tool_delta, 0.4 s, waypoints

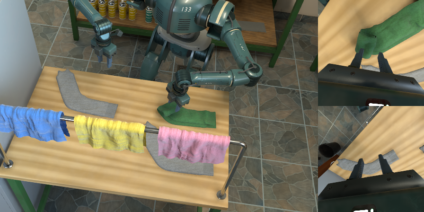R -162 1236 1196, 0 100 0, 80 0 -59, 44. L 162 1324 1033, -7 99 11, 57 13 -81, 42. Base. Camera 2210, 6 79 61, 100 -7 0

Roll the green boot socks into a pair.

R500500500 L508469509473500491500 B500500500
